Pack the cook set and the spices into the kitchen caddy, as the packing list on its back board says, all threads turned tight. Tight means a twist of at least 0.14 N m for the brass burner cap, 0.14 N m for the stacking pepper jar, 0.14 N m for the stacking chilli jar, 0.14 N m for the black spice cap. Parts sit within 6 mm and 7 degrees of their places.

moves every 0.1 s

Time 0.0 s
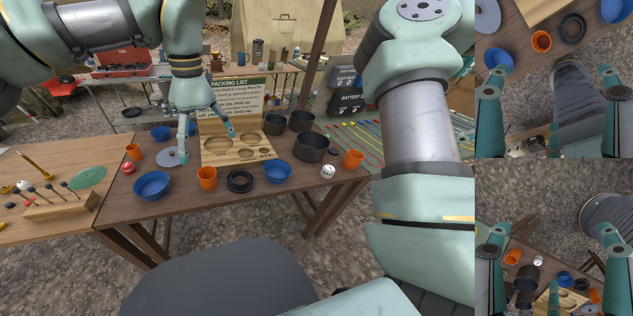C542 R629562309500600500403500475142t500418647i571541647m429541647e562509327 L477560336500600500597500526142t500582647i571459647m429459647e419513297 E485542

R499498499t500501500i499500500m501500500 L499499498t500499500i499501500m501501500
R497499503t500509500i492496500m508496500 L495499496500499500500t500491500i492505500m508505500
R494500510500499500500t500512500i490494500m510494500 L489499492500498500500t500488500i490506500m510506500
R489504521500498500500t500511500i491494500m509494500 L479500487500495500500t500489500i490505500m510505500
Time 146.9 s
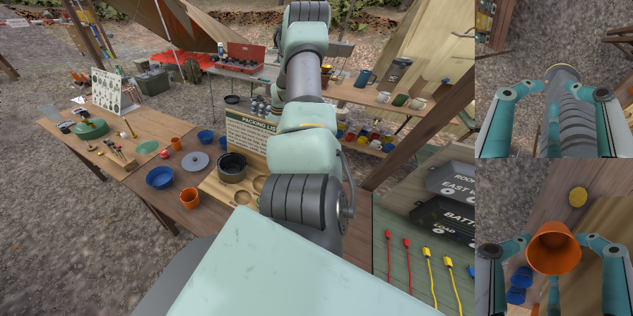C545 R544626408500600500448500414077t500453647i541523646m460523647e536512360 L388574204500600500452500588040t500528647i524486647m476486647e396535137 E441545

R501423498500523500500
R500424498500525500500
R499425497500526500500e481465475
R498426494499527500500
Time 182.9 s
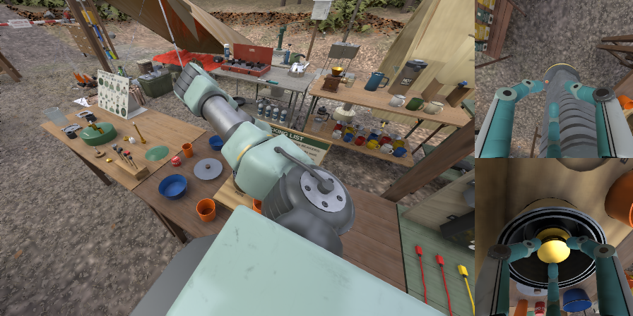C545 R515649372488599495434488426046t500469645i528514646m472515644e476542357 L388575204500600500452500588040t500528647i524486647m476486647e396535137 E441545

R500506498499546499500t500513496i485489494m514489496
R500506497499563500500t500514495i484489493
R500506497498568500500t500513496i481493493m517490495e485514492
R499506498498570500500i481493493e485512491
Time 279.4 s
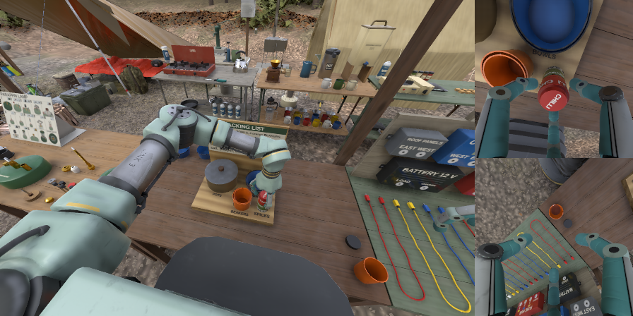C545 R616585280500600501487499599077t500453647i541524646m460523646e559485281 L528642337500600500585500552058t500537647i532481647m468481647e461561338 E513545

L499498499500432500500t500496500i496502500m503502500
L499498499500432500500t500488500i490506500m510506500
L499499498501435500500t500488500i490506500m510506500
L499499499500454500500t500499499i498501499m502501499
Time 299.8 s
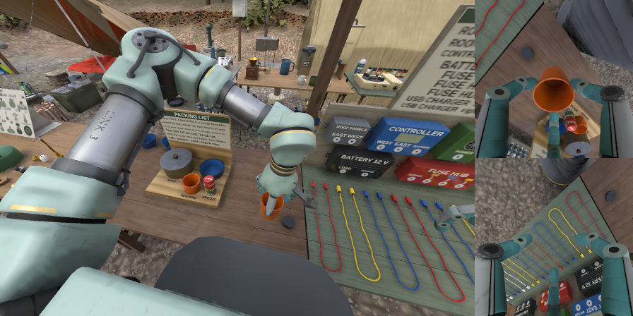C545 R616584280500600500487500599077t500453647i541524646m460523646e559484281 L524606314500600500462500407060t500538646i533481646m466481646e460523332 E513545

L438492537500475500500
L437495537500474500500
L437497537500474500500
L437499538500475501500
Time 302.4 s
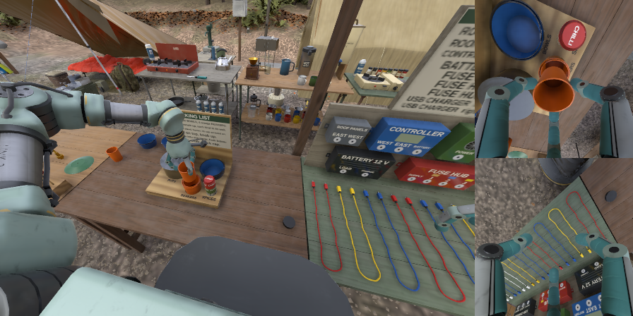C545 R616584280500600500487500599077t500453647i541524646m460523646e559484281 L448625362500600500560500420060t500538646i533481646m466481646e396541321 E513545

Li490504498m510507497
hold
hold
L501508498
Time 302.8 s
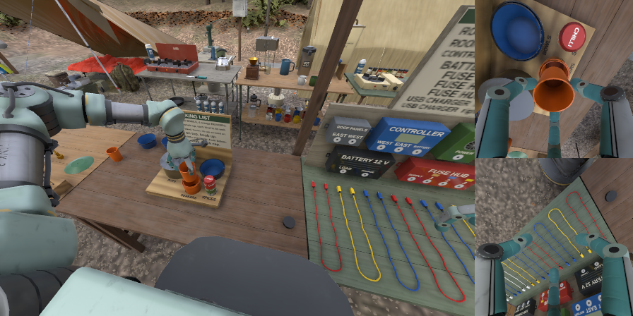C545 R616584280500600500487500599077t500453647i541524646m460523646e559484281 L448625362500600500560500420060t500538646i533481646m466481646e396541321 E513545

L501518497500500501500
L500531497
L500538498
L500537498
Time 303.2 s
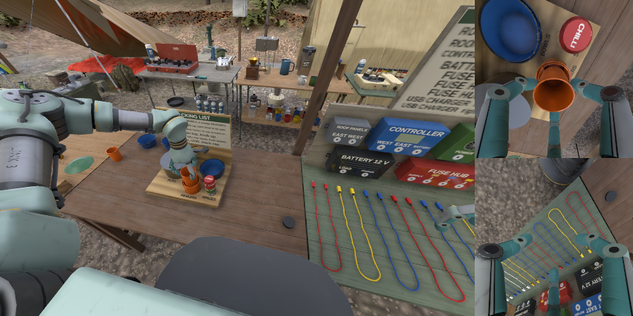C545 R616584280500600500487500599077t500453647i541524646m460523646e559484281 L448634362499600500561500420060t500538646i533481646m466482646e397545323 E513545

L501531498
L500521498
L500513499
hold
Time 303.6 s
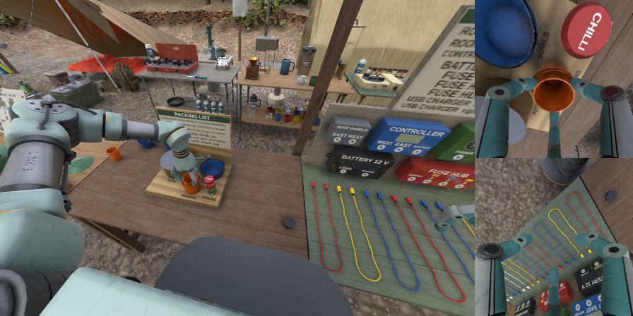C545 R616584280500600500487500599077t500453647i541524646m460523646e559484281 L448644361499600500560500420060t500538646i533481646m466482646e399551324 E513545

Li491506498m511505497
hold
hold
hold
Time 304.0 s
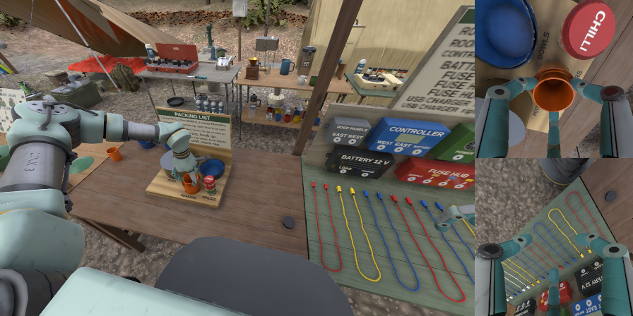C545 R616584280500600500487500599077t500453647i541524646m460523646e559484281 L448644361499600500560500420060t500538646i534482646m467481646e399551324 E513545

hold
L500499498
Li490504498m509506498
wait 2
Lt500494499i493504499m507505499
Lt500498500i498501500m503502500
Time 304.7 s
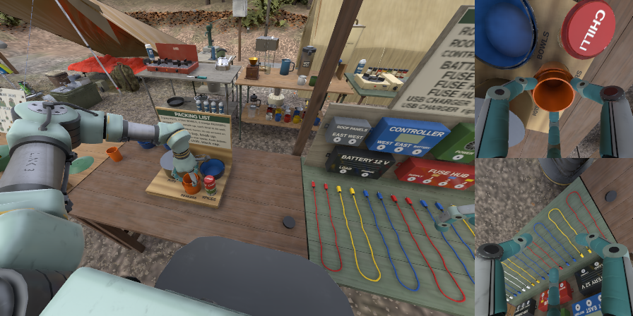C545 R616584280500600500487500599077t500453647i541524646m460523646e559484281 L448645361499600500560500420061t500538646i533481646m466481646e399551324 E513545

Lt500501500i501500500m500499500
Lt500502500i502499500m499499500
Lt500503500i503499500m497498500
Lt500504500i503498500m497498500
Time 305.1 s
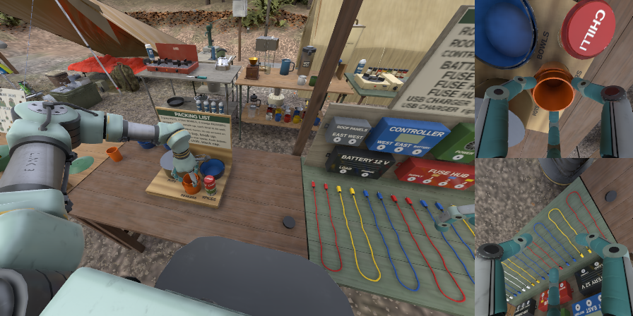C545 R616584280500600500487500599077t500453647i541524646m460523646e559484281 L448645361499600500560500420065t500541646i536480647m464480646e399551324 E513545

Lt500504500i504498500m497498500
Lt500503500i503498500
hold
Lm499499500
hold
L500498498
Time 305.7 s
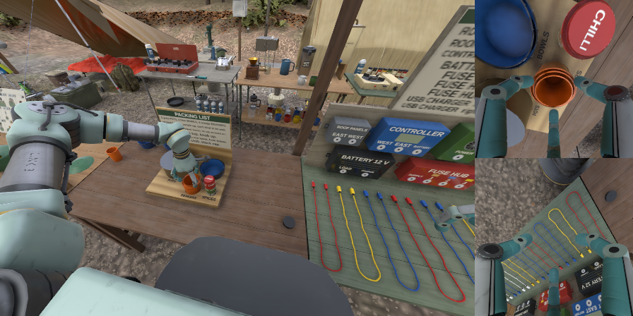C545 R616584280500600500487500599077t500453647i541524646m460523646e559484281 L448645361499600500560500420073t500545646i539478647m461478646e399551324 E513545

L500496498
L500490499
L501481499500499500500t500496500i496502500m503502500
L505470497500495500500t500495500i495502500m504503500
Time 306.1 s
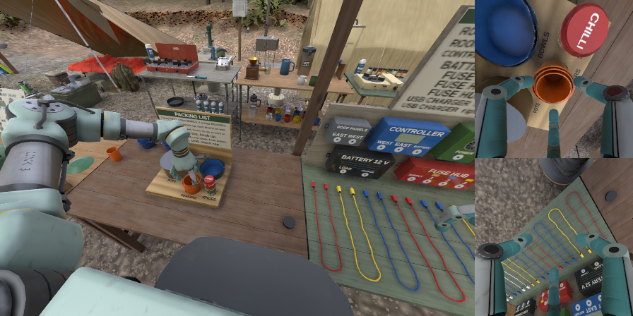C545 R616584280500600500487500599077t500453647i541524646m460523646e559484281 L448642361499600500561500420072t500544646i539478647m462478646e398550324 E513545

L512462495500489500500t500495500
L525459490500481500500i496502500m504502500e510479504
L538460485500475500500t500494499i492505498m508505498e517479508
L548466481500469500500t500499500i499500500m501500500e526483513
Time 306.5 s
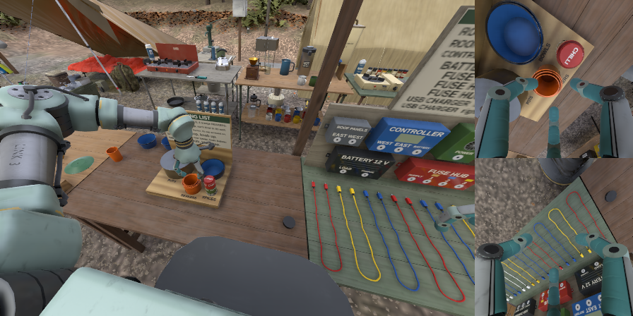C545 R616584280500600500487500599077t500453647i541524646m460523646e559484281 L457628358500600500577500437056t500537646i531482646m469482646e400543324 E513545

L554473479500466500500t500501500
L557481478500463500500m497498501
L557486478500461500500
L556492478500460500500i501500500
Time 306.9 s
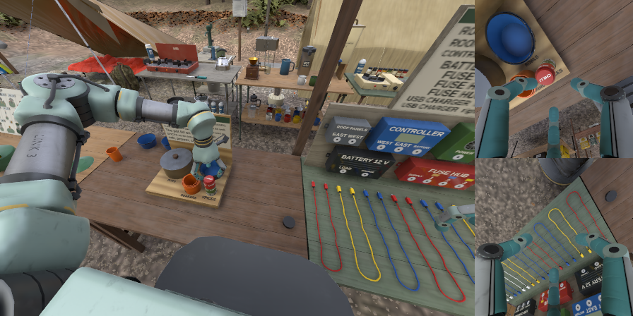C545 R616584280500600500487500599077t500453647i541524646m460523646e559484281 L476622351499600500597501475061t500539646i533480647m467481647e411540329 E513545

L556495478500459500500
L555498478500458500500
L555500478500457499500
L554502479500457499500
